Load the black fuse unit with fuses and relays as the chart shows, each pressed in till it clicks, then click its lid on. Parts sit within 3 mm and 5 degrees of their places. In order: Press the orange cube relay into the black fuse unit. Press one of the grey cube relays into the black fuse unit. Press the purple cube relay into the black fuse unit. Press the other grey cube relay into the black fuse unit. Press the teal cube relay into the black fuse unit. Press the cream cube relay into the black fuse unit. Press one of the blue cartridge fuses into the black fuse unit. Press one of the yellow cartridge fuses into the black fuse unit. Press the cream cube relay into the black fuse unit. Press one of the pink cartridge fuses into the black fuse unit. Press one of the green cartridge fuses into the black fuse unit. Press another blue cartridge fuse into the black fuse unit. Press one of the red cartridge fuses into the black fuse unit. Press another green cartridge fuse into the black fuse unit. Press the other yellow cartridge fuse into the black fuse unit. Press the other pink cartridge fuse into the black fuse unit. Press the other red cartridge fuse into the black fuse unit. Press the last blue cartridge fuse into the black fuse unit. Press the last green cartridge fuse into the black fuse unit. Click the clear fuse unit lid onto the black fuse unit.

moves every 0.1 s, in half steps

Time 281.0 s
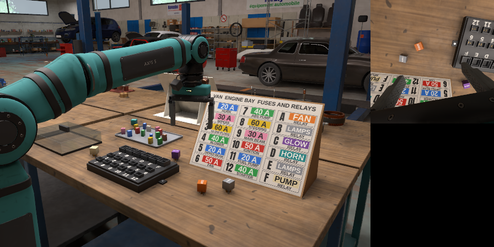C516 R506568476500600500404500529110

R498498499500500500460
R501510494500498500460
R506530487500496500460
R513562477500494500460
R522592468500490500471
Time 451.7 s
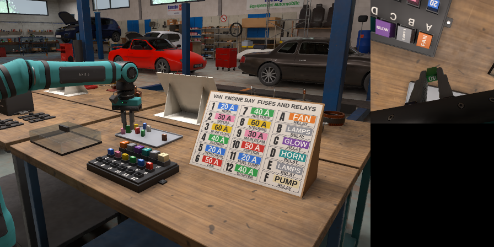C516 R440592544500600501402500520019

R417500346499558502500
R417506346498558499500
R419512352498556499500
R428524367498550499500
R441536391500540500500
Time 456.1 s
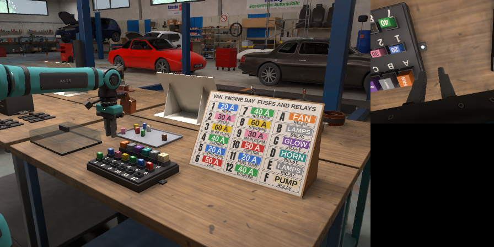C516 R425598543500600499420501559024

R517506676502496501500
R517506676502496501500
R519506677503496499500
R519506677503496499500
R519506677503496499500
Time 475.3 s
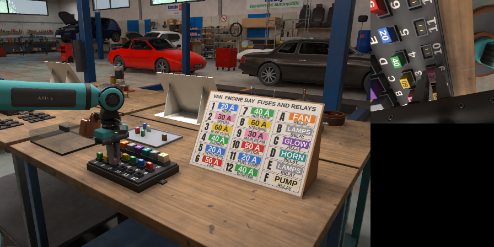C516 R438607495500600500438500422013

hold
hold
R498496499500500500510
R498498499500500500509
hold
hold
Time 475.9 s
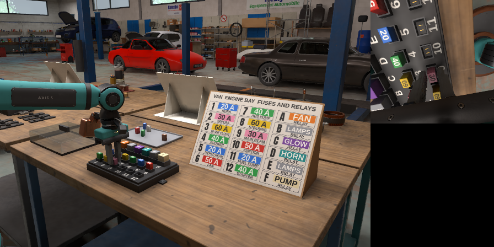C516 R438607496500600500438500422022

R499496497
R499490497
R498472499
R499452506500500500508
R498440537500502500500
R500440575
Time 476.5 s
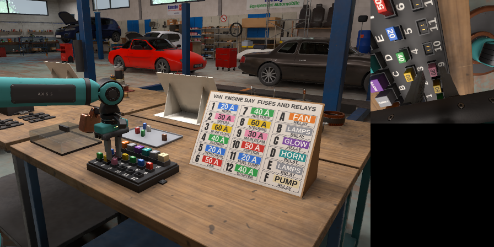C516 R438601497500600500438500422030

R500452617500504500500
R501466648500506500500
R500480666502508501500
R498490674502508501500
R497496675502506501500
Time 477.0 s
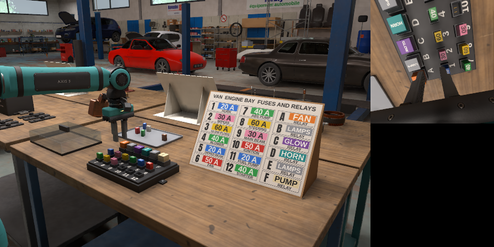C516 R438594524500600500435500424030

R498498678502506501500
R498498678502506501500
R498500678502508501500
R498500678502508501500
R498500678503508499500
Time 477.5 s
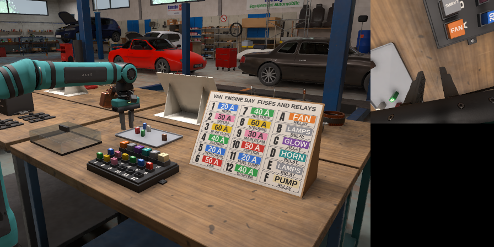C516 R438594559500600499431500428030

R500500679503506499500
R500502679503506499500
R501508677502506501500
R501518673502508501500
R500538655
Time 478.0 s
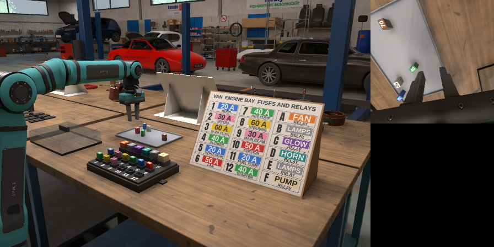C516 R439595594500600500428500431030

R501556631500506500500
R500562589
R499556550
R500538520
hold
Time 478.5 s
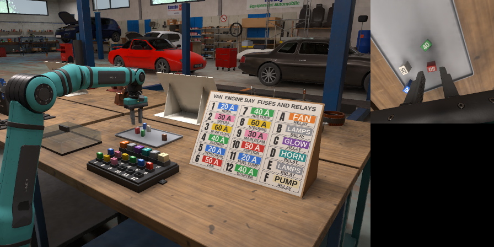C516 R438606611500600499426500433030

hold
hold
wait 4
R502498496
hold
hold
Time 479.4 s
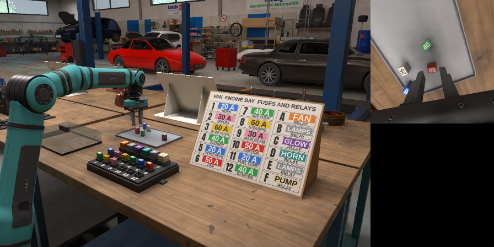C516 R439607612500600500426500433030

hold
R501514498
R501530498
R501540498502498501500
R499538497
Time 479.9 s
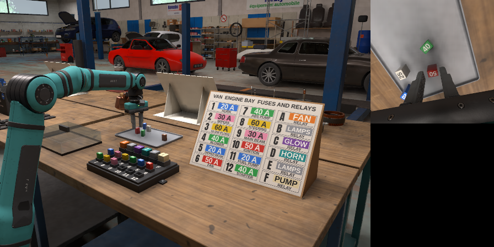C516 R439611612500600500426500432030

R500526496
hold
hold
R501500498501500498470
hold
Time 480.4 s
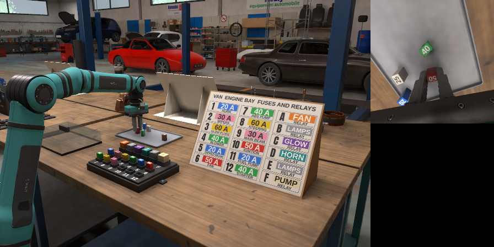C516 R439614611500600500427500432019

hold
hold
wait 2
R499472497
R500442491500502500500
R500406467500510500500
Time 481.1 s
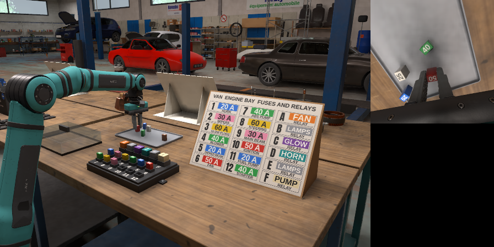C516 R439610611501600500426501433019

R503386437500520500500
R504392398500534500500
R507414367500542500500
R509444345500550500500
R509468334500554500500
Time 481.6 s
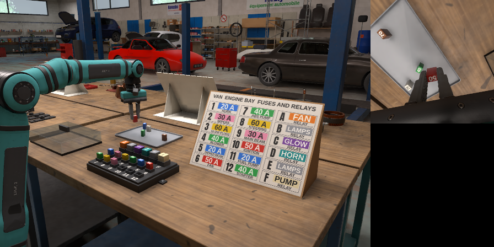C516 R440593589501600501412501453019

R509484330500556500500
R508492327499556502500
R509496325499556502500
R508498327498556499500
R508498327498556499500
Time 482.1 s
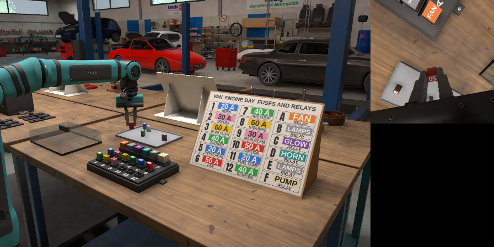C516 R442592556500600501401500490019

R508498327498556499500
R508498327498556499500
R508498327498556499500
R508500327498556499500
R508500327498556499500
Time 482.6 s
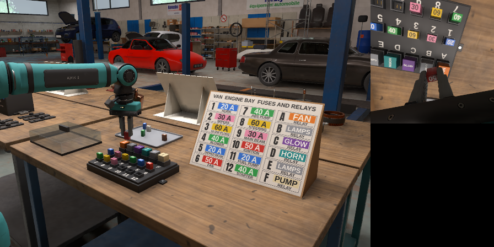C516 R444592522500600501404500528019

R508506327498556499500
R508512332498556499500
R507524349498550499500
R506536375498542499500
R504542416
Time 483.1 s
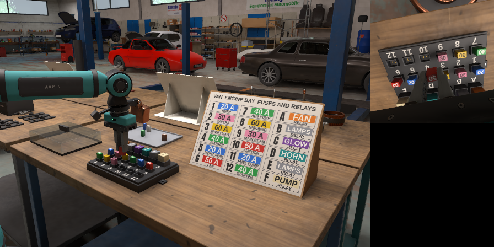C516 R446596493500600501419499559019

R502540453498514499500
R500528480
hold
hold
hold
hold
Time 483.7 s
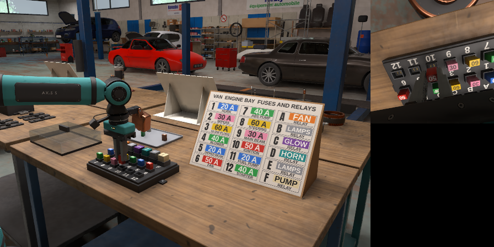C516 R446601489500600500421500562019

hold
hold
R498498499
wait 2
R496504498
R496512498497500501500
R496520498
R498524499
R498528499
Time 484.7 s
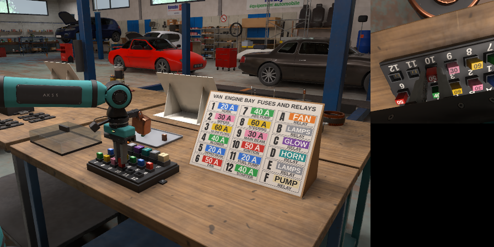C516 R446604489500600499421500562019

R498528499
R498528499
R498528499
hold
hold
R498506499
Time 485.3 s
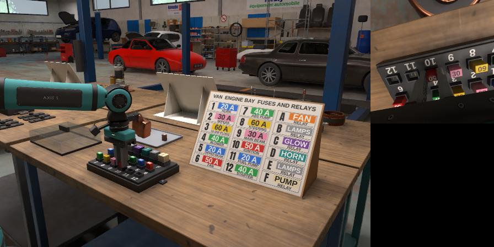C516 R446607489500600499421501562019

R498496499
hold
hold
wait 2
R498498499500500500510
R498500499500500500509
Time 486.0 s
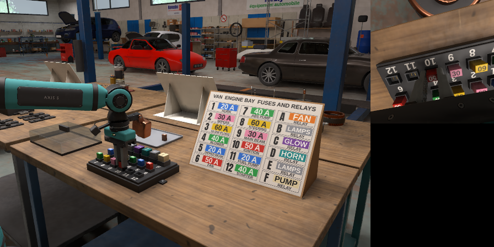C516 R446606489500600499421501562019

hold
R498498499
R498494499
R498490499
R498474499
